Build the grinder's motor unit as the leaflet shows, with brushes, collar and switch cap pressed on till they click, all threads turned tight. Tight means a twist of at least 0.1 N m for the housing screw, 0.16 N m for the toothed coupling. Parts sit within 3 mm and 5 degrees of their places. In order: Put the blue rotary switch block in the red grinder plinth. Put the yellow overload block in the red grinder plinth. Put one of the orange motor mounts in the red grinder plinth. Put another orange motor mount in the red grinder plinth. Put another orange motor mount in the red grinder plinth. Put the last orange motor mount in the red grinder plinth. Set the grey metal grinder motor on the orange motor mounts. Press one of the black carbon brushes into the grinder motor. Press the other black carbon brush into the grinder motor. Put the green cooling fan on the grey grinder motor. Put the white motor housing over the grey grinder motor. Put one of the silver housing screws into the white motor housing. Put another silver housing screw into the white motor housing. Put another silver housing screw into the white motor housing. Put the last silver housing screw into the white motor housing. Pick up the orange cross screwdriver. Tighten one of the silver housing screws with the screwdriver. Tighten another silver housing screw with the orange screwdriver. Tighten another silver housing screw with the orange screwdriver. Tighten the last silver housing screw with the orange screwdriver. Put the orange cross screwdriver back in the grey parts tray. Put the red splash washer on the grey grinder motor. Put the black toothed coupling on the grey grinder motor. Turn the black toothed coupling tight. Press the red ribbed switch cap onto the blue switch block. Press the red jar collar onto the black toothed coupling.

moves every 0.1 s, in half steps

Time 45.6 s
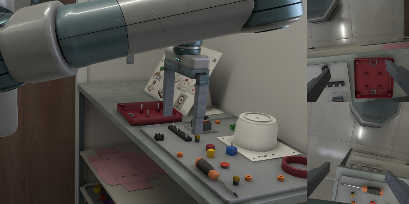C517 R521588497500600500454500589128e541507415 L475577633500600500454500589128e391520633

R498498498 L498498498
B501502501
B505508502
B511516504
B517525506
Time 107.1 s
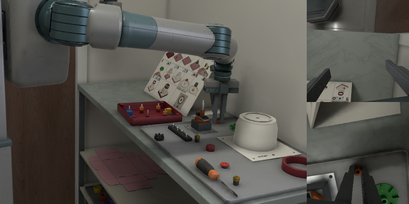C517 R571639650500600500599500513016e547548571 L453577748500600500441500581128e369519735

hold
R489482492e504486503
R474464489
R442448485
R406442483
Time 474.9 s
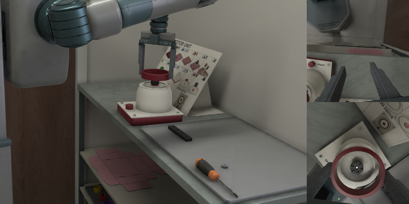C517 R507599665500600500592500462114e536510587 L439569701501600500440501580055e358496727

hold
hold
hold
hold
hold
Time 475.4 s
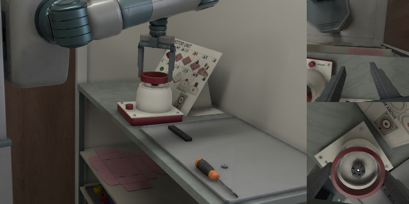C517 R507601666500600500592500462114e536512588 L439569700501600500440501580055e358496727

hold
hold
R501498494
R501498492
hold
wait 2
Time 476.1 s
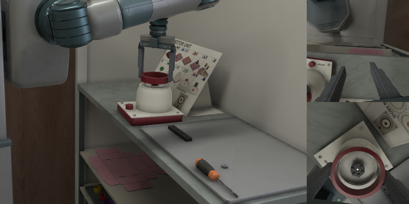C517 R507601665500600500592500462114e537512588 L439569700501600500440501580055e358496727

hold
R500498498
R500502498
R500504498
R499508496
R499508496
R499510496498500500500
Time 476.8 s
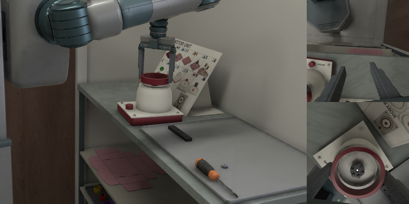C517 R507603665500600500592500462114e537513588 L439569700501600500440501580055e358496727

R499512496
R498514498
R498514498
R500510498
hold
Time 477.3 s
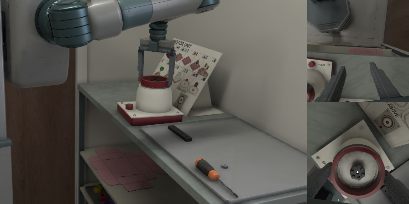C517 R507605665500600499592500462114e536515589 L439569700501600500440501580055e358496727

hold
hold
R501506496
R501514496
R501522496
R501528496
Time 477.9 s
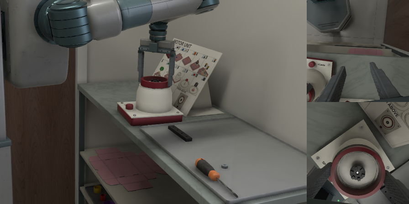C517 R507606665500600500592500462114e536515589 L439569700501600500440501580055e358495727

R501530496
R501530496500500500500
R501528496
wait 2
R501518496
R501510496
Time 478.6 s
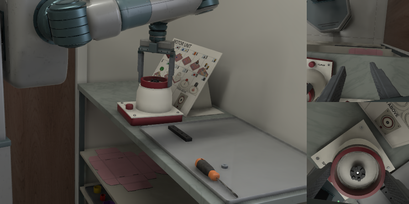C517 R507606665500600500592500462114e537516589 L439569700501600500440501580055e358496727

R501502496
R501494496
hold
hold
hold
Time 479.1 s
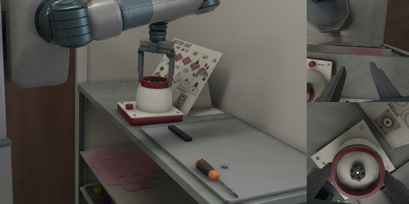C517 R507606665500600500592500462114e537515589 L439569701501600500440501580055e358496727

R501494496500500500514
hold
hold
hold
hold
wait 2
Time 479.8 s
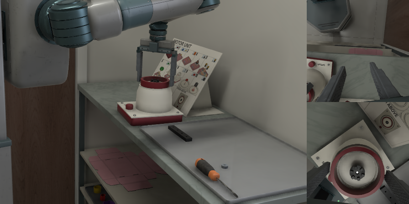C517 R507606665500600500592500462128e537515589 L439569700501600500440501580055e358496727

R498482498
R499464496
R503440494
R506424487
R519412473
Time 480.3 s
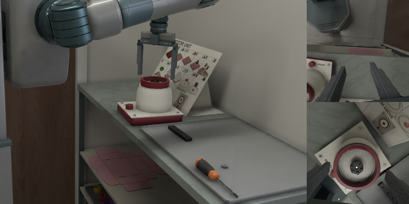C517 R508597665500600500592500462128e537511587 L439569700501600500440501580055e358496727

R535410452e516448446
R553418430e526452423
R566428415
R567444411
R561460420
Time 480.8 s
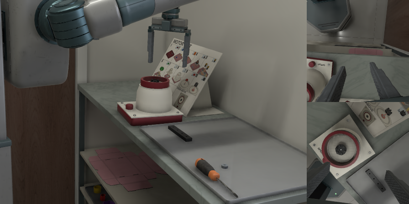C517 R519582651500600501592500462128e542502572 L439569700501600500440501580055e358496727

R541478442
R522490467
hold
hold
hold
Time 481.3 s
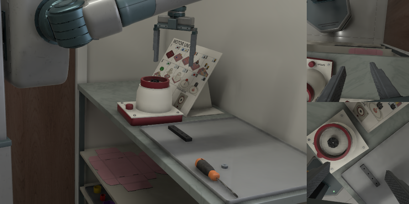C517 R523581646500600500592500462128e544501564 L439569701501600500440501580055e358496727

hold
hold
hold
hold
hold
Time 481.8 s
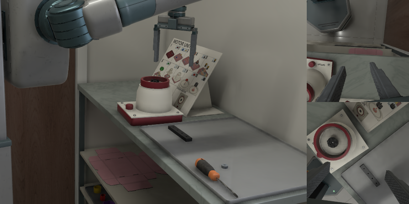C517 R523581646500600500592500462128e544501564 L439569700501600500440501580055e358496727

hold
hold
hold
hold
hold
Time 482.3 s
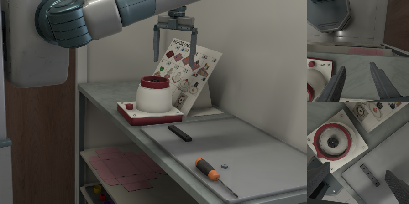C517 R523581646500600500592500462128e544501564 L439569700501600500440501580055e358496727

done
